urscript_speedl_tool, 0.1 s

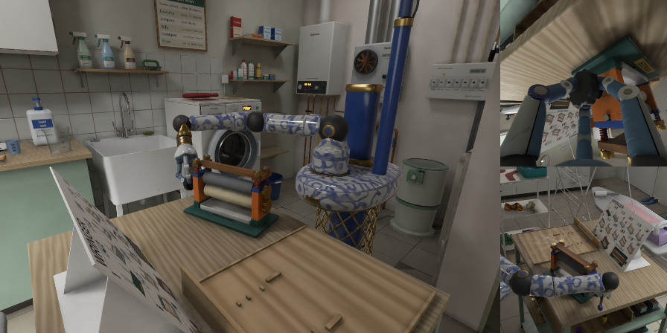R -224 361 938, 21 76 -61, 87 -43 -24, 25, tips 0 -17 148, 18 14 150, -18 13 149. Base. Camera 444, 0 30 95, 100 -1 0

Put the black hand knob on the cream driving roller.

speedl(in_tool([-0.005, -0.008, 0.005, 0.00, 0.00, 0.00]), a=5)
rq_move(236)
set_thumb([0.000, 0.000, 0.000])
set_index([0.000, 0.000, 0.000])
set_middle([0.000, 0.000, 0.000])
set_base([0.000, 0.000, 0.00])
